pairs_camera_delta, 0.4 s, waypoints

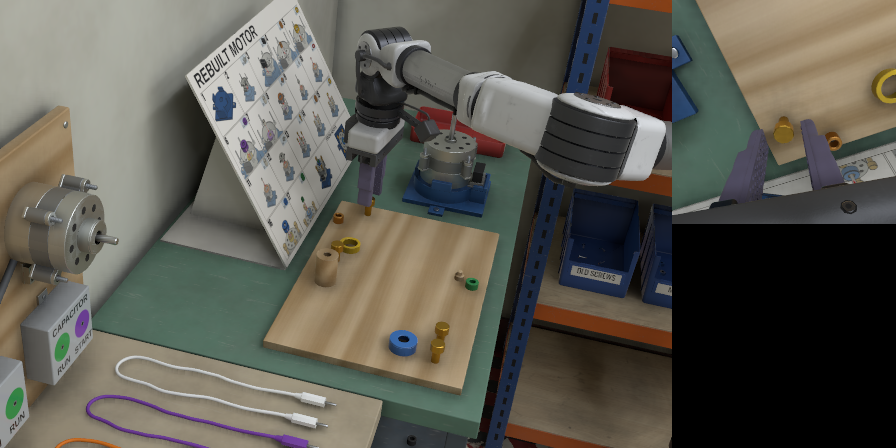R 52 -49 1390, -8 85 52, -41 45 -79, 30. Camera 737, 8 -85 -53

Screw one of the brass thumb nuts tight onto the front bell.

position x=-1 y=+7 z=+4 grip=-18
